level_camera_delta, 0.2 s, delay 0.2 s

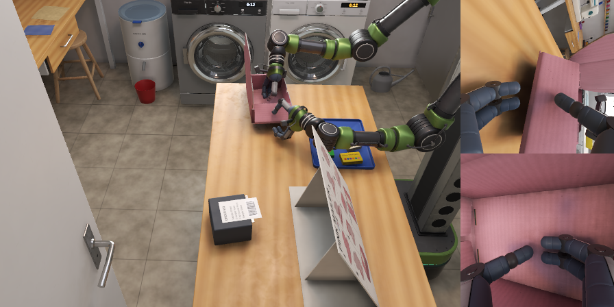R 149 1015 1374, -22 92 -33, -16 30 94, 9, tips 0 -14 129, 12 13 131, -12 12 131. L 157 969 1185, -65 54 54, -15 -79 60, 44, tips 0 31 129, 12 -30 131, -12 -30 131. Base. Camera 1025, 0 69 72, 100 0 0

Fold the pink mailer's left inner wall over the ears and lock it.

R501517497497499500506t500499500i500500500m500514508 L493494536495508507500t500500500i500500500m500500500 B500500500
